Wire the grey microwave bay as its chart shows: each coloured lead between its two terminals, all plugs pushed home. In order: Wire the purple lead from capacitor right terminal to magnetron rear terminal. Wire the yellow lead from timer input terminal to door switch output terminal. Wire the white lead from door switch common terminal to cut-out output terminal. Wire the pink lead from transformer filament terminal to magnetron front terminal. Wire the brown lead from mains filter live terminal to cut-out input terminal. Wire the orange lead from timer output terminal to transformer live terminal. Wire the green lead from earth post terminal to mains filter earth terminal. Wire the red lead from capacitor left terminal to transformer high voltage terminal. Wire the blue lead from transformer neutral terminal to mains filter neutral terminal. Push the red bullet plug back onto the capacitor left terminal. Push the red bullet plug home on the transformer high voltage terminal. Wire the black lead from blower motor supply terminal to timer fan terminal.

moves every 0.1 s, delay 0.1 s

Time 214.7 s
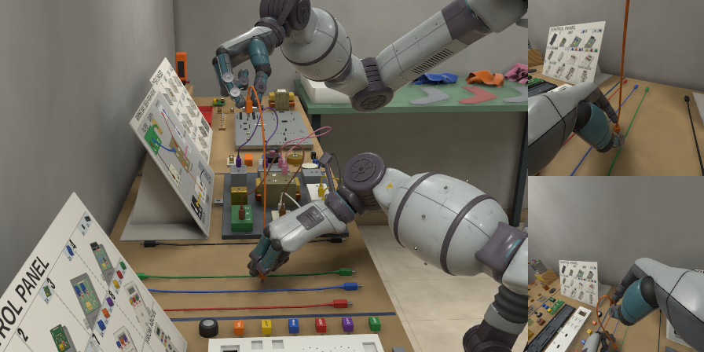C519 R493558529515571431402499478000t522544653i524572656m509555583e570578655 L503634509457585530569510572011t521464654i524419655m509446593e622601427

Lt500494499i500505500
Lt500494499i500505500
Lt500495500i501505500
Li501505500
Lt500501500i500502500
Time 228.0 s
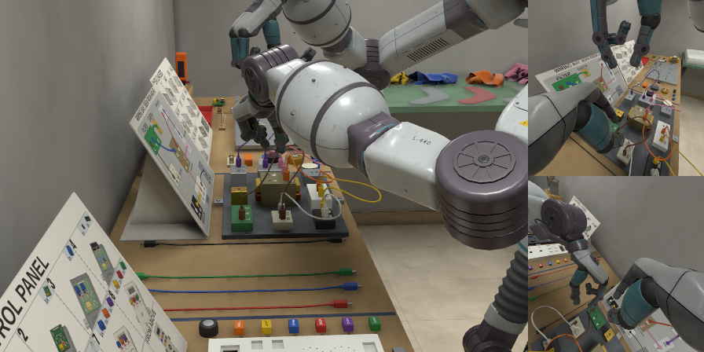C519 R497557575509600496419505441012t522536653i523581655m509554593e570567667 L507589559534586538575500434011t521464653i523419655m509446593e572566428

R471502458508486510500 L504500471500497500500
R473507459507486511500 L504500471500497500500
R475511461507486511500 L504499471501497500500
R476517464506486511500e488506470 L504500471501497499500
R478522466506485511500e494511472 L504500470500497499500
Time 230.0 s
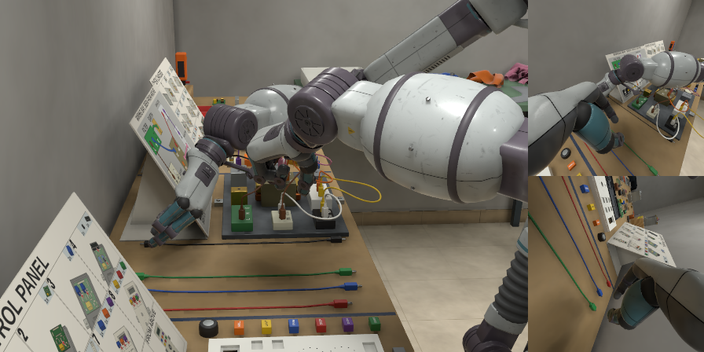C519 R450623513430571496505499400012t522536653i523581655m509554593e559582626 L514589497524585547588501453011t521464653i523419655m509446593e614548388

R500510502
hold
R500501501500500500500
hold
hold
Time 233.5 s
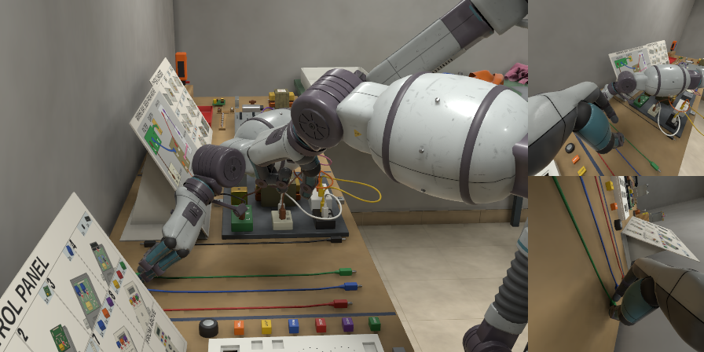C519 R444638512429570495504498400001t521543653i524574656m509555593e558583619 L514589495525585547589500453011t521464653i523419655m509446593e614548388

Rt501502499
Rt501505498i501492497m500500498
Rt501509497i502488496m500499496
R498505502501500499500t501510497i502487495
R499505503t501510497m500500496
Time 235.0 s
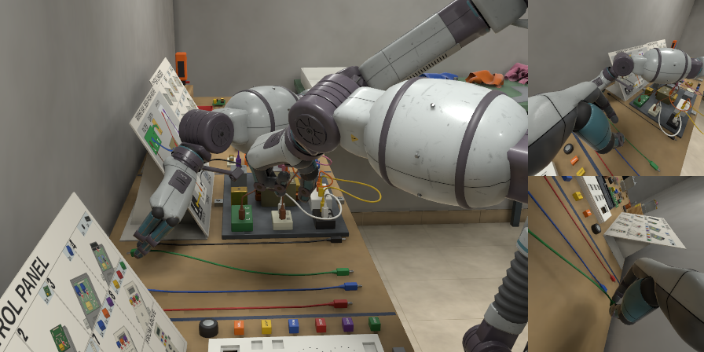C519 R445620513447585503492498400000t521545653i524572655m509555579e551575618 L514592496525585547588500453011t521464653i523419655m509446593e614550389

R511455504498509483500 L499509502
R513456505498510483500 L499508503
R517458506498509483500 L499508503
R519459506497509483500e491483505 L499508502e499500501
R521461507496509483500e493485507 L499508502
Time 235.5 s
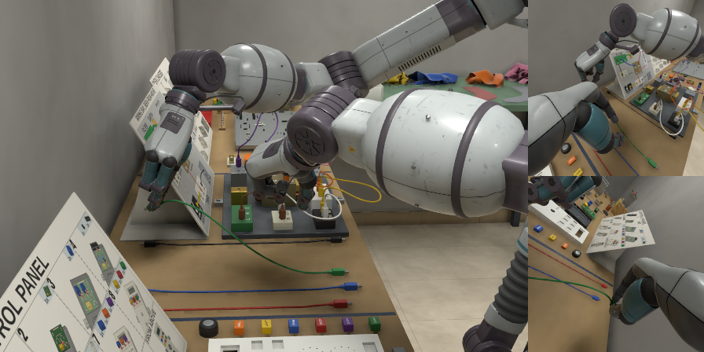C519 R453599515472596505477499403000t521545653i524572655m509555579e547568619 L513595497525585547589500453011t521464653i523419655m509446593e613551389

R523462507495509483500 L499507503
R526466507495509483500 L500509504
R527467508495509483500 L500509503
R529468508494509483500 L500507502
R530471508493509484500 L500508502
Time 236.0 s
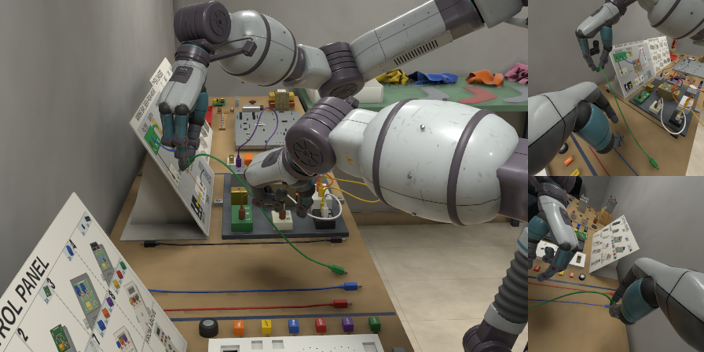C519 R469579519504600497459499409000t521545653i524572655m509555579e545564624 L513600499525585547588500453011t521464653i523419655m509446593e613553391

R531473508493509484500 L500508502
R532475509493509484500 L500508502
R533478509492509484500 L500508503
R533480508491509485500 L500508503
R533482508491509485500 L500507503
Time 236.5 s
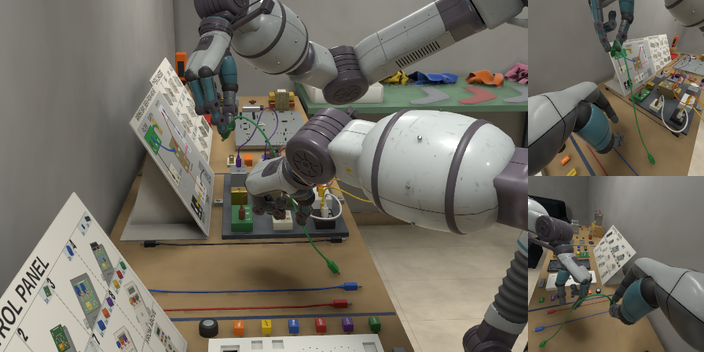C519 R487565523528594479444499417000t521545653i524572655m509555579e551569632 L513604500525585547589500453011t521464653i523419655m509446593e612555392

R533484508490509485500 L500507503
R533487507490508486500 L500508503
R532489507490508487500 L501508503
R528491505490508488500 L501508503
R524494504491506490500t503510497m500501500 L501508502
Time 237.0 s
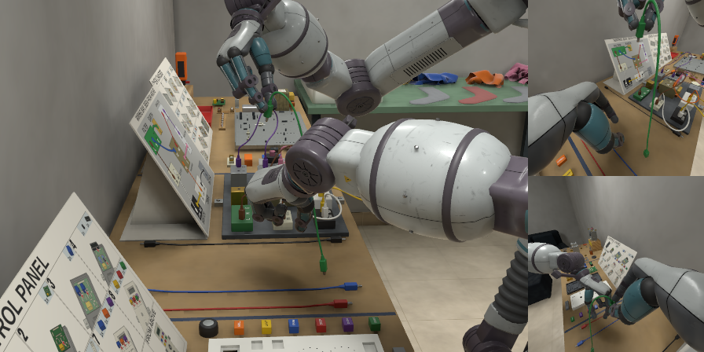C519 R504558525543580458431499428000t521545653i524572655m509555579e561579639 L513608502525585547589500453011t521464653i523419655m509446593e612557393

R518497503493505492500 L501508502
R513498502495504494500t503508498i502489497 L501508502
R509499501496502495500t502507498i502490497 L501508503
R506500501497501497500t502504499i501494498 L500507503
R503501503m500499502 L501507503
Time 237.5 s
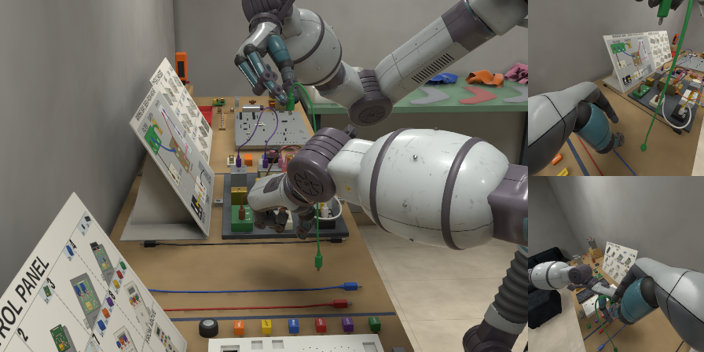C519 R511556526548571448427499432000t522544653i525571655m509556579e568584642 L514612503525585547589500453011t521464653i523419655m509446593e612559394

R502502507m500499503 L501508503
R503503514 L501508503
R504504521 L501508502
R503504520 L502506502
R503502514 L502505502
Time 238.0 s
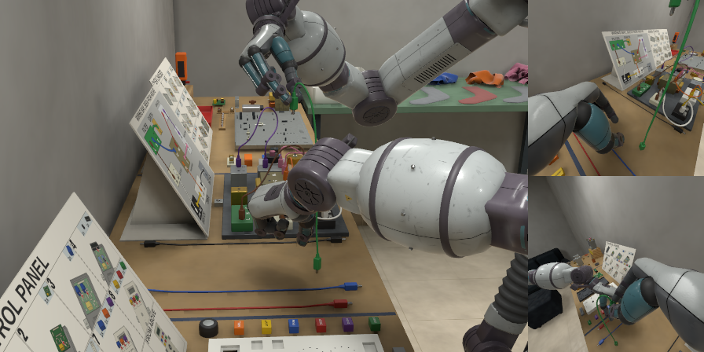C519 R513557534547571447426499432000t522544653i524572655m509555582e572585648 L514616504525585547589500454011t521464653i523419655m509446593e612561395

R501501507
R500501502
hold
hold
hold
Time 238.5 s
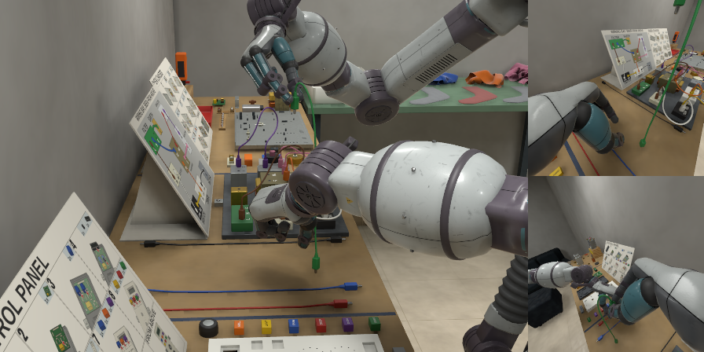C519 R513558536548571448426499432000t522544653i524572655m509555582e573585649 L514617504525585547589500454011t521464653i523419655m509446593e612561395

hold
L505505506499502500500
L509510511498504501500
L512513514498504501500
L512512513497504500500
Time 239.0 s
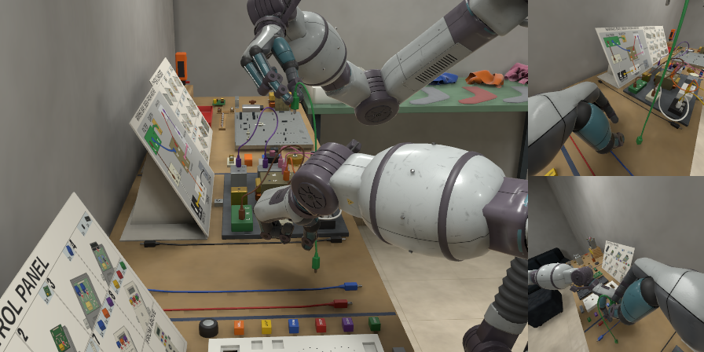C519 R513558536548571448426499432000t522544653i524572655m509555582e573585649 L518620508526586544587500450011t521464653i523419655m509446593e612563396

L512512514497505500500
L511511513497505500500
Rt500506499m500500501 L511513513498504500500
L510514512498503500500
L509516511499502500500
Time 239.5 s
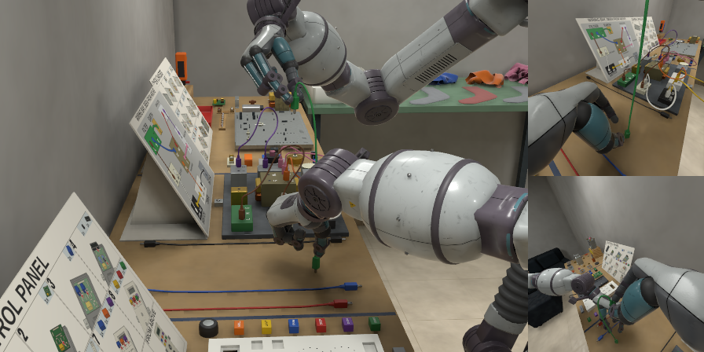C519 R513558536548571448426499432000t522543654i524572655m509555582e573585649 L524627515529588538582497444011t521464653i523419655m509446593e610567399

L507516509e499505504
L506515506500501500500
L504511504
L503508503
L502505502
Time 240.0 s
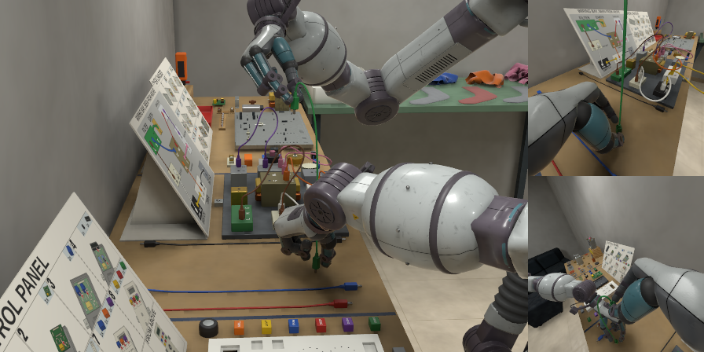C519 R513558536548571448426499432000t521544654i524572655m509555582e573585649 L526633518530588537582497442011t521464653i523419655m509446593e610569401

L500502501
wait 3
Lt500498500i500503500
Lt500497500i501504500
Lt500497500i501505500
Lt500497500i501505500
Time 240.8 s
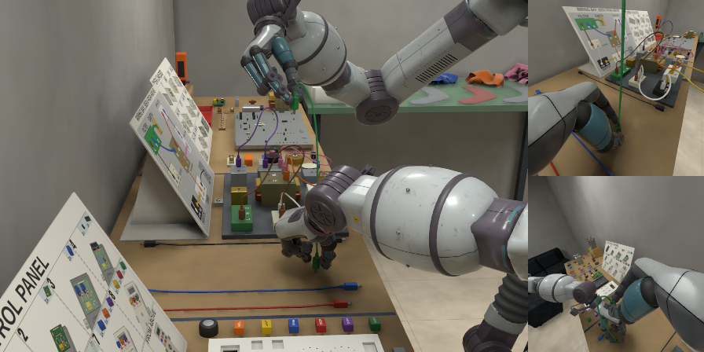C519 R513558536548571448426499432000t521544654i524572655m509555582e573585649 L527634518529588537582497442008t522463653i523421655m509446593e610570401

Lt500497500i500504500
Lt500497500i500504500
Lt499497500i500504500
Lt500497500i501505500
Lt500501500i500501500
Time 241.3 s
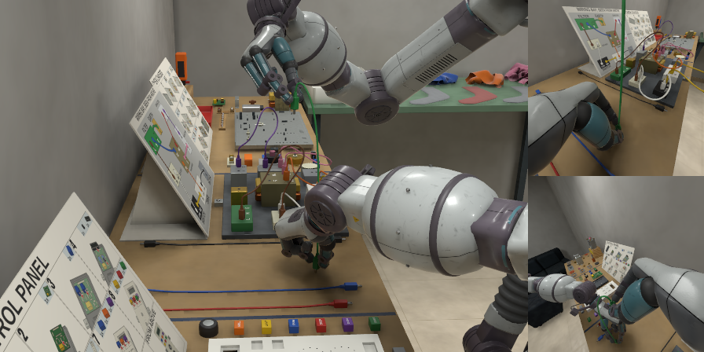C519 R513558536548571448426499432000t521544654i524572655m509555582e573585649 L527634518529588537582497442001t522458653i524427655m509446593e610570401

Lt501495499i501506498m500500498
Lt501488497i502511496m500501496
Lt502484495i503515494
Lm500500496
Lt502484495i502515495m500500496
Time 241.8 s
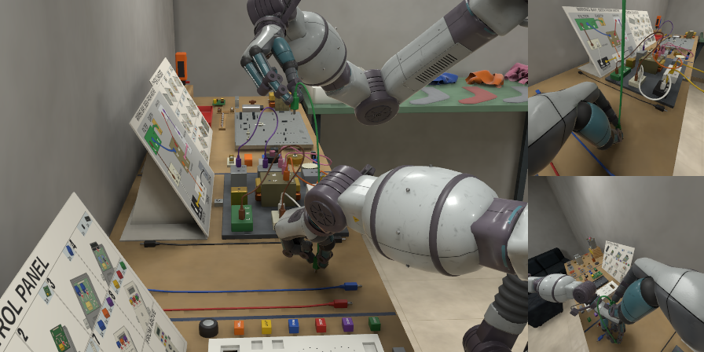C519 R513558536548571448426499432000t521544654i524572655m509555582e573585649 L527634518529588537582497442000t521457653i525430654m509447589e610570401

Lm500500496
Lm500500496
Lm500500496
R499501502 L500492501
R498504505 L499479503500499500500m500500496
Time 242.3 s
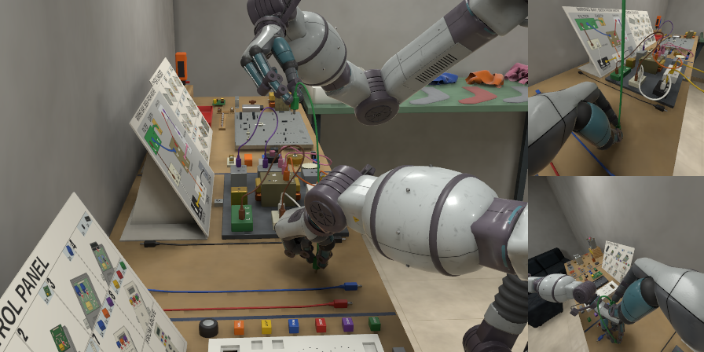C519 R513558536548571448426499432000t521544654i524572655m509555582e573585649 L527634518529588537582497442000t521456653i524430655m509446584e610570401

R495509512 L495465507500497500500
R491515519 L492455514501495500500
R490516521 L489449519501494500500t503485495m500498498
R492513517 L487449521501494500500
R493512515t502507498 L486450522501493500500
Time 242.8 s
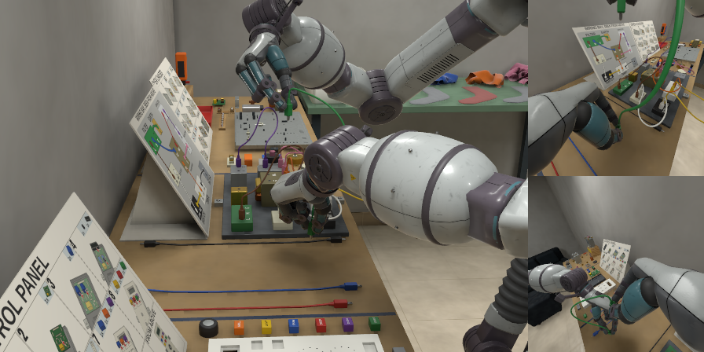C519 R510564543548570448426499432000t521544654i524572655m509555582e577586654 L523612525526588540586498449000t521456653i524430655m509445579e604566402

R490515519t501506498 L486451523501493500500
R487520527 L484454527502493501500e471498516
R485522534 L480458532502493501500
R483523540 L477468538501492500500
R481523545t501507498 L474479543501492500500
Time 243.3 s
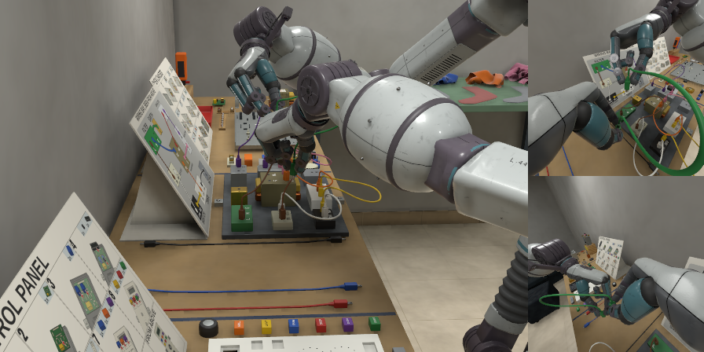C519 R504573557548570448426499432000t522544653i524572655m509555583e583586660 L514588539520587546592499461000t521456653i524430655m509444578e588567412

R481525546t501508498i501492498m500500499 L473494545501493501500
R481527545501500500500t501509497i501491497m500500498 L472507544501493501500
R481529543t501510497i501490497m500501497 L474518542501492501500
R480532540t502511497i502489497 L476528539501492501500
R481534535t502512497 L478538536501492502500e494523537
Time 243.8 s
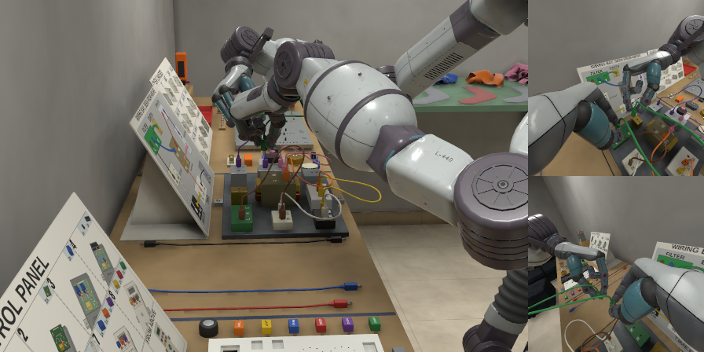C519 R494586579548571448427500432000t521544653i524571655m509555581e586585665 L500588560515586549596500472000t521456653i524430655m509444578e576574431

R483534530m500500499 L480544532501493502500
R484536527i502489496 L483547527501493502500
R485541525 L486551523501493501500
R489541519 L490549517501495501500
R494538510 L495543509e511516514
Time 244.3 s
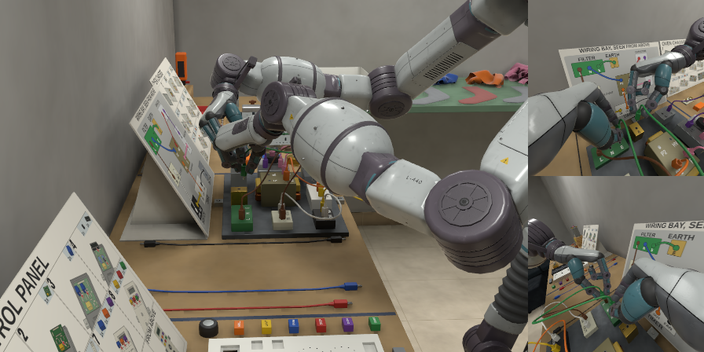C519 R485606595548570448427500432000t521545653i525572655m509556579e586585664 L490610577508585552599501485000t521456653i524430655m509444578e575586449

R498527503 L499530502e508509505
R500512500 L501515499t504485495e505505501
Rt502509497i501490497 L501505499500499501500e503503500
Rt502506498i500493498
Rt502505499i500495499m500499501
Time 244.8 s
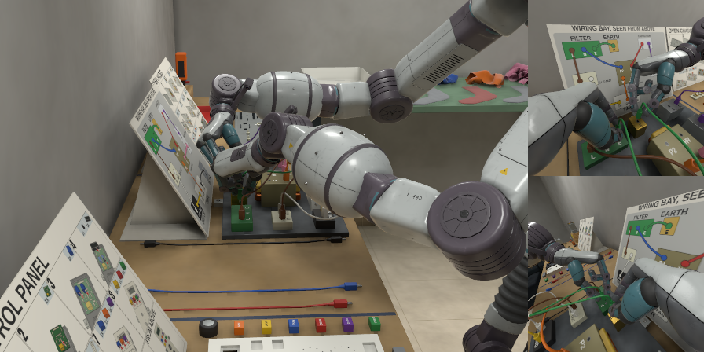C519 R483617598548571448427500432000t521545653i525572655m509556579e586587662 L488622579505585553599502487000t522456653i524430655m509444578e578591453

Rm500499502
Ri501494498m500499503
hold
hold
R500501500500500502500t501507498i501493498 L500501499502500500500
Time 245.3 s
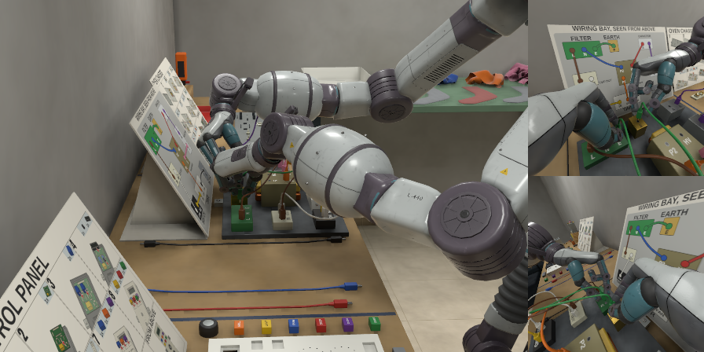C519 R483617598548571448427500432000t522544654i524572655m509555582e586587662 L488623579505585553599502487000t522456653i524430655m509444578e578591453

R500503501t501508498i501492498m500500499 L500502498505500500500
R501502501500500501500m500501498 L501503497506500499500
R500500500t501509497 L501503497506500499500
R500501500m500501498 L500504499
R500503500 L500506500
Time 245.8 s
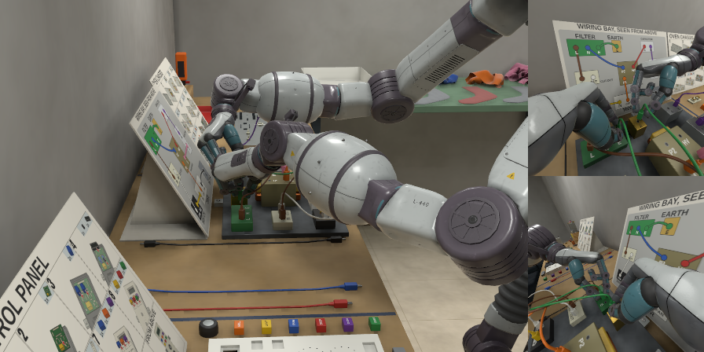C519 R483618598546572448427498432000t522544653i524572656m509556580e586587662 L488623579506580560599502488000t522456653i524430655m509444578e582593451

R500503500 L500505500
R500503500 L500505500
R500503500 L500504500
R500504500 L501503500t501485495i503517494
R500504499 L500503500
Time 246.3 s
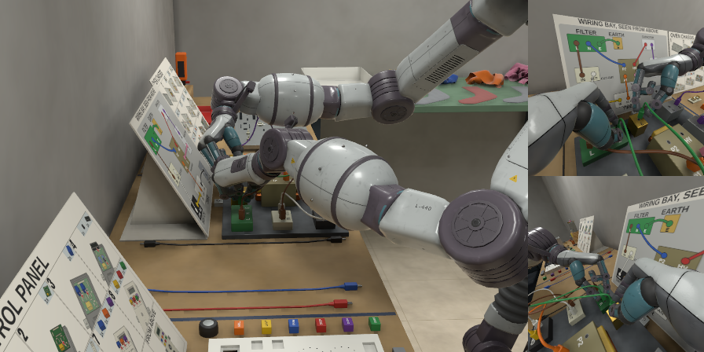C519 R484620598546572448427498432000t522545653i524572656m509556579e587588662 L488626579506580560599502488000t522456653i524430655m509444578e582593452

R501504499 L500505501
R501505500i502490497 L500506501
R500506500t501510497i502488496 L500506501
R500507500t501512497i502487496 L500507501
R500508499t501513496i502486495 L500508501
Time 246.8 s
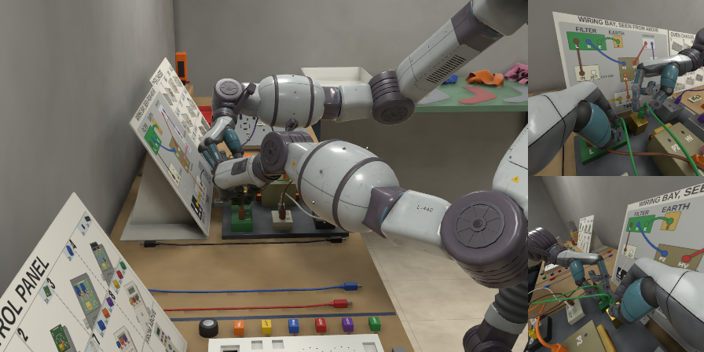C519 R484621598546572448427498432000t522545653i524571655m509556579e587588661 L488627579506580560599503488000t522456652i525430655m509444578e583594452

R500508499t501515495i502484494 L500509501
R500508499t501517495i503483494
R500504499 L499505501
R500501499 L499502500
hold
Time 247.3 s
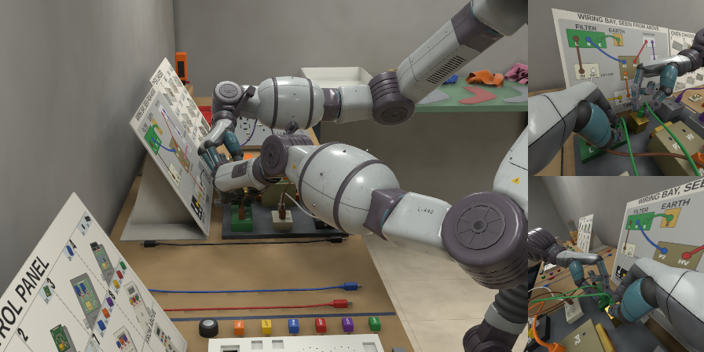C519 R484622598546572448426498432000t523545653i525571655m509556579e587588661 L488628579506580560599502488000t522456652i525430655m509444578e583594452

R500501499 L500502501500500500500
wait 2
Rt500508497i501491497 Lt501487496i502514495m500500501
Rt501500500i500500501 Lt501495498i501505497m500500502
Rt500499500i500501500 Lt500505500i499494499m500501508
Lt500508501i499490500m500501512
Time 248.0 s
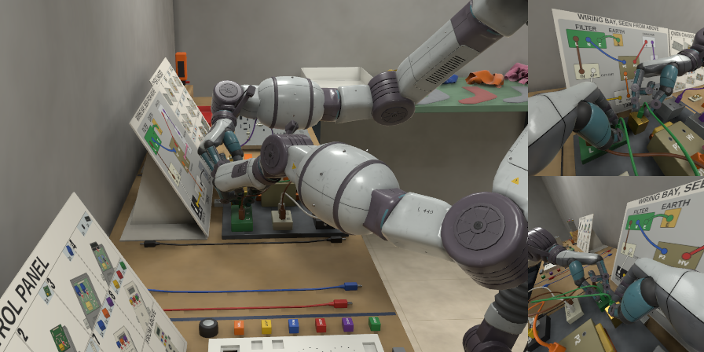C519 R483622598546572448426498432000t522544653i525572656m509556579e587588661 L488628579506580560599503488000t521456652i524429655m509444579e583594452

Rt500499500i500500499 Lt500509501i498490500
Ri500501500 Lt500506501i499494501m500500506
Rt500496500i499505500m500500501 Lt500502500
Rt500492499i499508499m500499506 L500500500m500500502
Rt499492499m500498509 Li500501500
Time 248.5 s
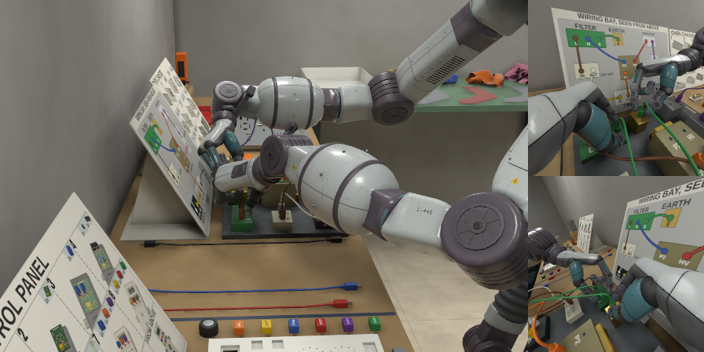C519 R484622598546572448427498432005t522541654i524576656m509556580e587588661 L488629579506580560599502488012t521465653i523419655m509445592e583594452

Rt499496500i499503500m499498509
Rm499500507
Rm500500503
Rt500501500m500500503
Rm500500502
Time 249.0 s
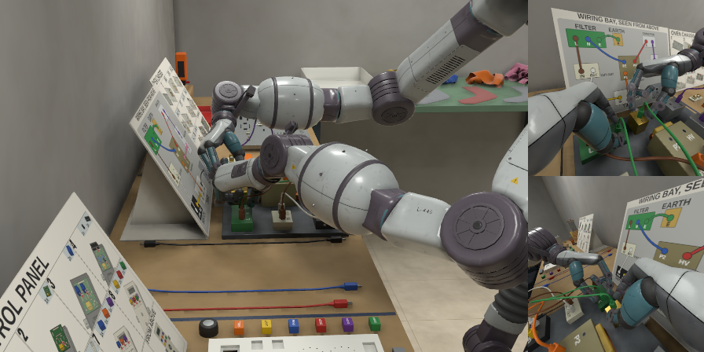C519 R484622598546572448427498432011t522535653i523580655m509554592e587588661 L488628579506580560599502488012t521465653i523419655m509445593e583594452

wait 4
L501501500
hold
hold
hold
R495490507 L499489492
R488479514 L498477484
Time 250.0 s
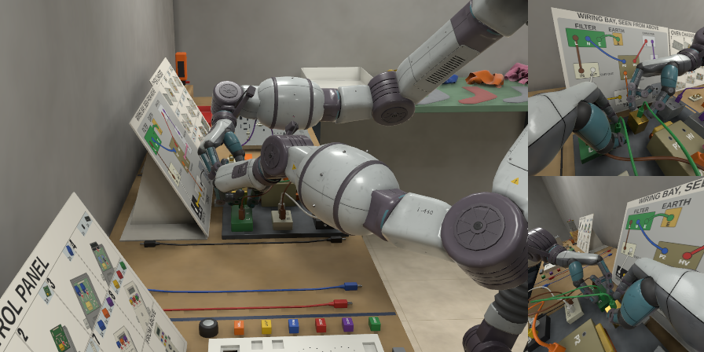C519 R483622598547572448427499432011t522535653i523580655m508554592e586588661 L489628579506580560599502488012t521465653i523419655m509445593e583594451

R481467520 L497465476e495482476
R479464523 L498460472e494479472
R476460524501500501500 L497455469e494477471
R476461517502499502500 L498455472500500499500e494478474
R480469493506495506500 L498452477500499499500e493479479
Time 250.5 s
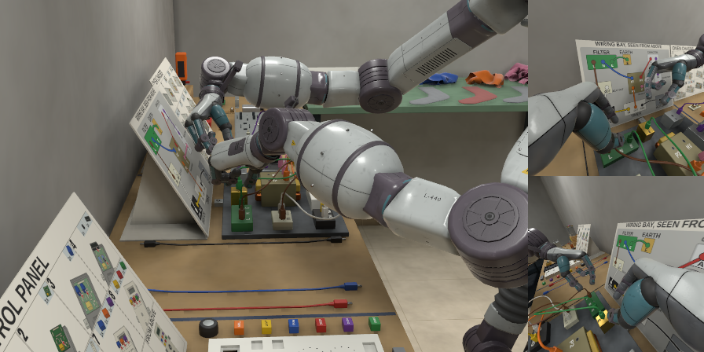C519 R473604610546573449427498432011t522535653i523580655m508554592e575576663 L487608565505580560599503488012t521465653i523420655m509445593e581584437

R484480468510492509500 L500449483500498499500e491480485
R489488452511491512500 L501447489499497500500e488481491
R491491449511492513500 L502446492499496500500e486482495
R493495449511492513500 L503447493499495499500e486481496
R493495450510491513500 L504447490499495499500e486480495
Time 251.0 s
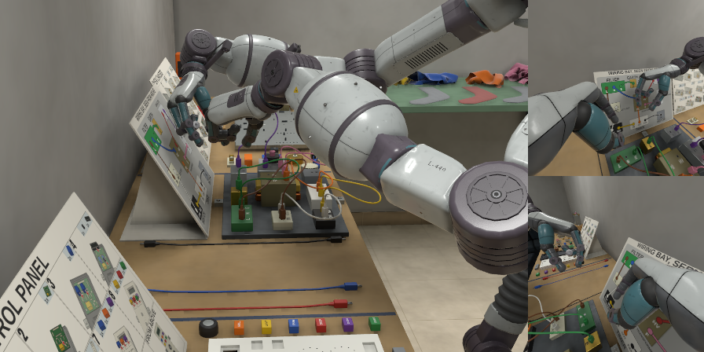C519 R465596594538586466436498423011t522535653i523580655m508554592e567573657 L487584558502580560600503493012t521465653i523420655m509445593e576576433

R493495449509491514500 L507450483499495500500e491479489
R493497448509491514500 L510458472499494500500e499480482
R494497448508491514500 L513467462499494499500
R494496449507492515500 L516477455499495499500
R495500450507492515500 L518489451499495499500
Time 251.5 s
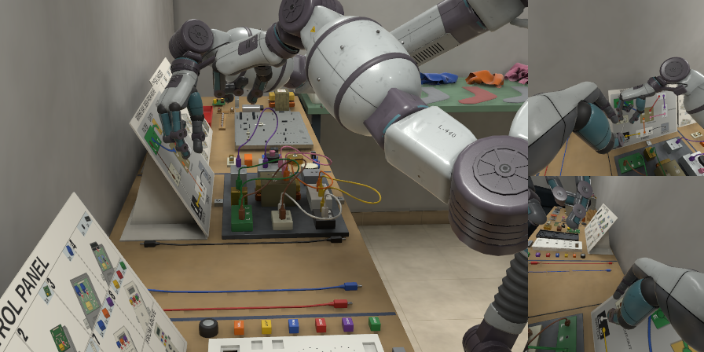C519 R460594565517598489451498413011t522535653i523580655m508554592e557571642 L492559544496581558600502505012t521465653i523420655m509445593e577565421

R494499450507491515500 L518495450499495499500
R494498450506491515500 L517498449499496499500e536485460
R494500450506491516500 L517500449499496500500e539482459
R495504451506492516500 L518501449499495500500
R495505451505492516500 L518500449499495499500
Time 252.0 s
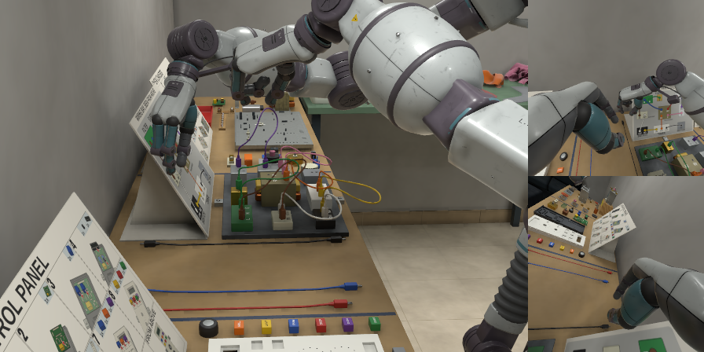C519 R456594539490599502467499406011t522535653i523580655m508554592e551571628 L502557517490582556599502514012t521465653i523420655m509445593e597557400

R494507453504491516500 L518499449499496499500
R494511454503491516500 L518500449499496499500
R495515454503491516500 L518502449499496499500
R496517455503491517500 L517503449499495499500
R495520456502491517500 L517508451499495499500e552454473
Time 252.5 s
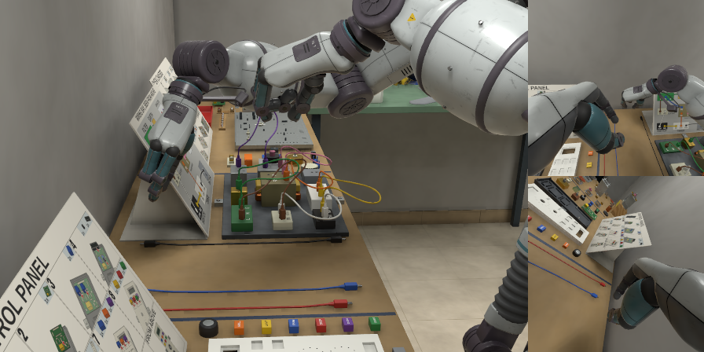C519 R452598516464593506481499402011t522535653i523580655m508554592e549573617 L510557492487583554598501522012t521465653i523420655m509445593e618546386

R495523457501491517500 L517516454499494500500
R495524458500491517500 L514528460499494500500
R495528459500492516500 L511540469499494499500
R493535464500493515500 L506548480499495499500
R491539471500494512500 L503550488499495499500
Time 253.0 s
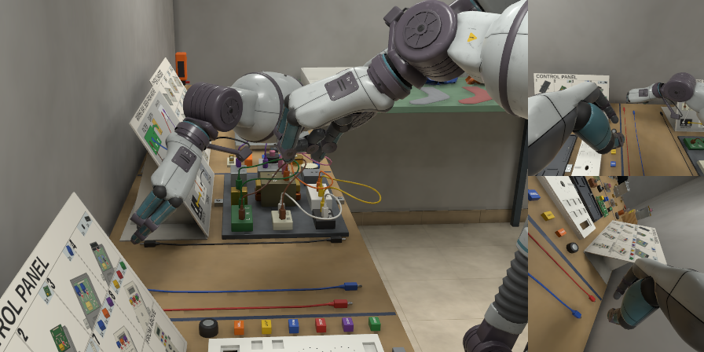C519 R448609493438578500497499400011t522535653i523580655m508554593e551577603 L518568470482584551595501532012t521465653i523420655m509445593e641525375

R491540484499496507500 L502545493499496499500
R493532494499498503500 L502534495499497500500
R497520500 L502518498
R500508502 L502506500
hold
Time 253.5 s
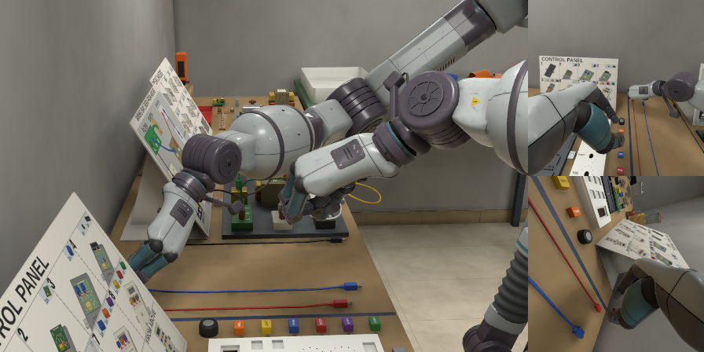C519 R443626484429570496504499400011t522536653i523580655m508554593e554581595 L519588465480585549593501538012t521465653i523420655m509445593e644529376

hold
R500502501500500500500
hold
L499500500
hold
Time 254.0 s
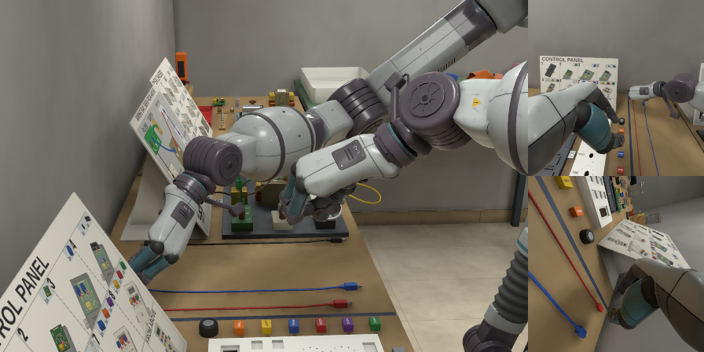C519 R444626484429570496504498400011t522536653i523580655m508554593e554581595 L519589465480585549593501538012t521465653i523420655m509445593e644529376

hold
hold
R495508499
R490516498500501500500
R488520497
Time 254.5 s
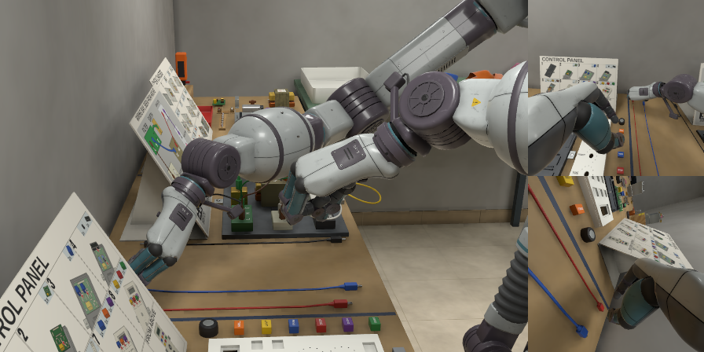C519 R442628484429570496504498400011t522536653i523580655m508554593e554580595 L519588465480585549593501538012t521465653i523420655m509445593e644529376

R489519498500501500500
R491515499
R494511499
R497507500
R499506501
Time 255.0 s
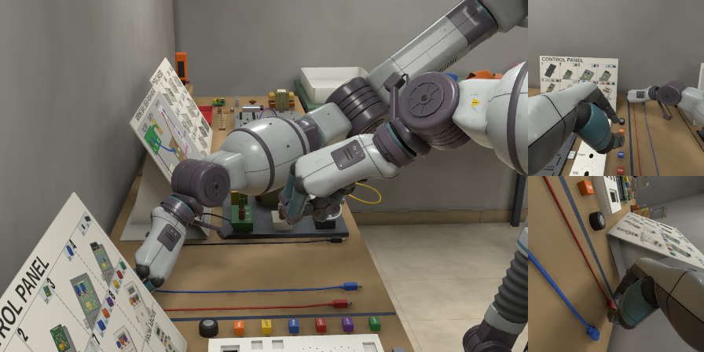C519 R437637483429571497503498400011t522536653i523580655m508554593e553579588 L519588465480585549593501538012t521465653i523420655m509445593e644529376

R500505500
R500504500
hold
R500503500
L499500500
Ri500501499
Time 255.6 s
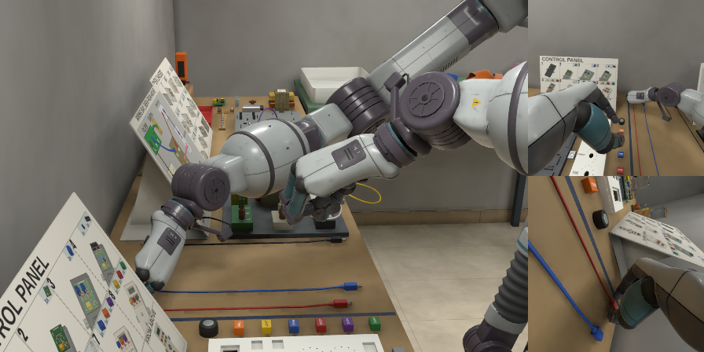C519 R437638483429570497503498400011t521536653i523580655m508554593e553579587 L519588465480585549593501538012t521465653i523420655m509445593e644529376

hold
R501501500
R502500500
R502501500t501503499
R501502500t501507498i501496499m500500498
Rt501510498i501492499m500499496
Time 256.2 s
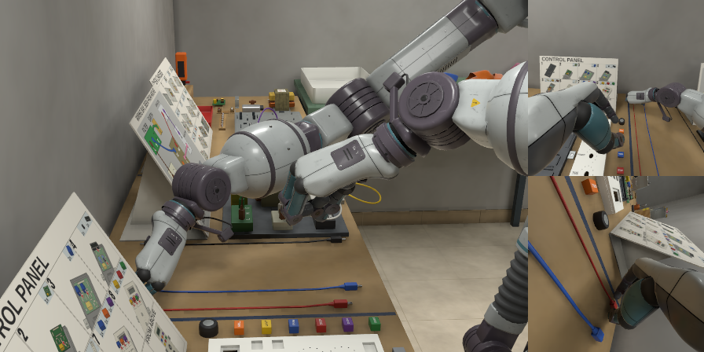C519 R438638483429570497503498400010t521537653i523581654m508554593e554579587 L519588465480585549593501538012t521465653i523420655m509445593e644529376

Rt501510498i502490498 L500500500
R500503501i501491498m500500496
Rt499491502i499505501m500500503
Rt499488503i499507502m500500503
Rt499487502i499508502m500500503
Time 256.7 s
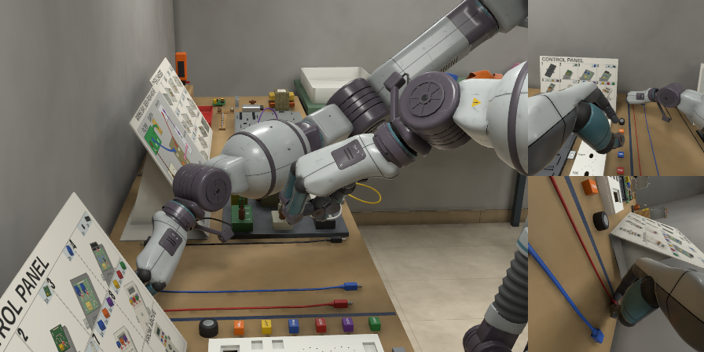C519 R438638483429570497503498400000t522544651i524575653m509554588e554579587 L519588465480585549593501538012t521465653i523420655m509445593e644529376

Rt500500501i499504502m500501502
Rt500508500i500498501
Ri500496500
Rt500508499i501494500
Rt500506500i501494500
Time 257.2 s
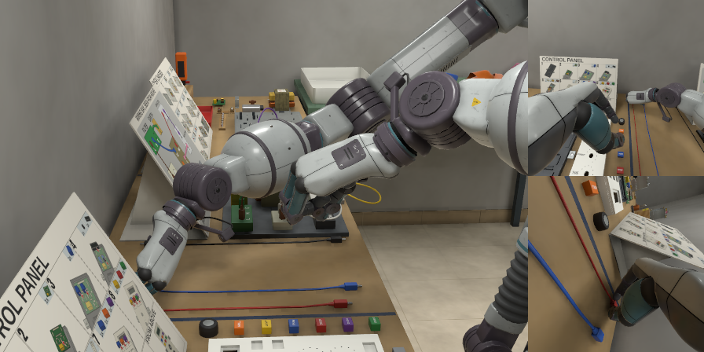C519 R438638483429570496503498400003t521542654i524576655m509554593e554579588 L519588465480585549593501538012t521465653i523420655m509445593e644529376

Rt500505500i501494500
Rt500500499i500497499
Rt501504498i501493498m500500499
Rt501508497i502489496m500499496
Rt501510497i502487496
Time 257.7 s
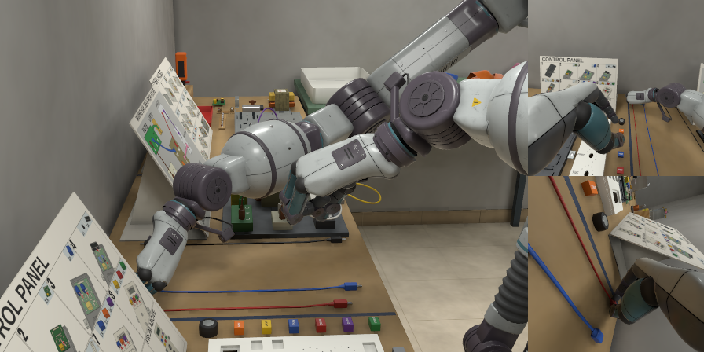C519 R438638483429570496503498400000t521545653i524574656m509554592e554579588 L519588465480585549593501538012t521465653i523420655m509445593e644529376

Rm500500496
Rm500500496
Rm500500496
Rm500500496
hold
